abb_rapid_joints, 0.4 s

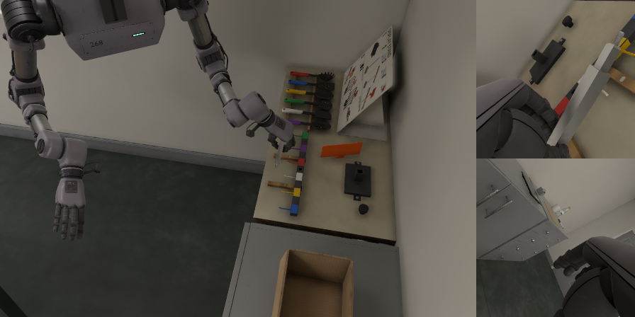R joints -30 15 125 155 42 -162, 368 -284 115, 33 -40 -85, 94 4 35, 96, tips 15 -12 123, 26 105 124, 5 106 125, -16 106 122, -40 102 103. L joints -21 16 111 -20 -80 55, 297 439 81, -22 11 -97, -64 -77 6, 10, tips 16 -37 122, 22 -62 125, 5 -61 124, -12 -42 56, -28 -39 51. Torso joints 577. Base. Camera 1227 -119 1148, -64 27 -72, 40 92 -1
T_ROB_R: MoveAbsJ [-29.9,15.3,125.1,155.2,42.2,-161.8], vmax, fine, tool0;
T_ROB_R: g_MoveTo 96.0;
T_ROB_R: Set_thumb [15.0,-12.1,123.1];
T_ROB_R: Set_index [25.9,105.4,124.4];
T_ROB_R: Set_middle [5.0,106.3,125.3];
T_ROB_R: Set_ring [-16.1,106.2,121.7];
T_ROB_R: Set_little [-39.7,102.0,103.2];
T_ROB_L: MoveAbsJ [-21.2,16.3,110.6,-19.9,-80.1,54.8], vmax, fine, tool0;
T_ROB_L: g_MoveTo 9.6;
T_ROB_L: Set_thumb [16.0,-37.1,122.2];
T_ROB_L: Set_index [21.8,-62.0,124.8];
T_ROB_L: Set_middle [5.0,-61.4,124.1];
T_ROB_L: Set_ring [-11.7,-42.0,56.0];
T_ROB_L: Set_little [-27.6,-39.5,51.2];
Set_torso [577.0];
Set_base [0.0,0.0,0.0];

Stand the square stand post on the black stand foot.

T_ROB_R: MoveAbsJ [-29.8,15.3,125.1,155.0,42.2,-161.8], vmax, fine, tool0;
T_ROB_L: MoveAbsJ [-42.0,49.0,123.5,9.2,-67.2,78.3], vmax, fine, tool0;
T_ROB_L: g_MoveTo 0.0;
T_ROB_L: Set_thumb [20.0,-68.7,105.3];
T_ROB_L: Set_index [19.9,-43.5,117.0];
T_ROB_L: Set_middle [5.0,-45.4,116.4];
T_ROB_L: Set_ring [-11.6,-42.0,55.9];
T_ROB_L: Set_little [-27.4,-39.5,51.1];
Set_base [0.1,0.0,0.0];
